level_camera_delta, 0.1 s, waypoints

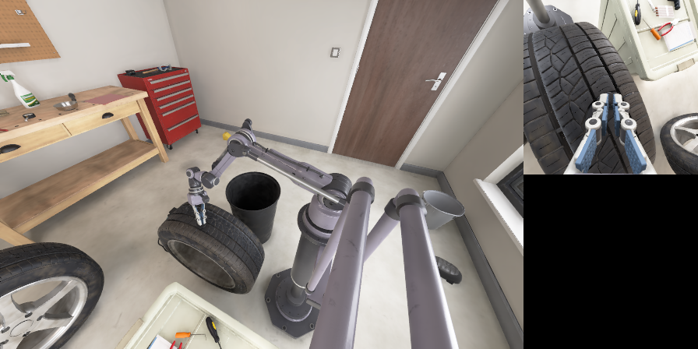R -292 714 501, 8 88 -46, -73 -27 -63, 7. Camera 1396, 0 64 76, 100 0 0

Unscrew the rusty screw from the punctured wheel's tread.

R500510503504478499493
